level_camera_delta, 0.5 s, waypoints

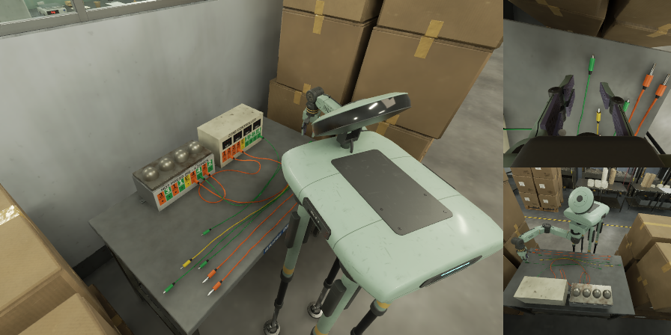R 351 857 1272, 5 99 9, 86 0 -50, 44. Base. Camera 952, 2 67 75, 100 -3 0

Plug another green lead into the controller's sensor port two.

R514524502500519500500 B500500500
